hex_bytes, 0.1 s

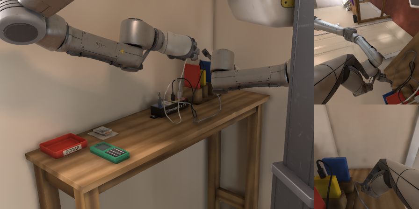R 243 393 1376, -23 78 58, 85 -12 51, 0, tips 17 42 134, 18 60 135, 7 49 68, -11 46 61. L 90 231 1164, 30 42 86, -94 0 33, 5, tips 16 -36 134, 17 -66 135, 7 -47 80, -11 -43 71. Base. Camera 449, -1 31 95, 100 4 0

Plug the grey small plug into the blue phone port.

7FE80B7F280981E809FFF8007F480C80381880C800800800800800800800800800800800800F38800800800800800800800800800800800800800800800
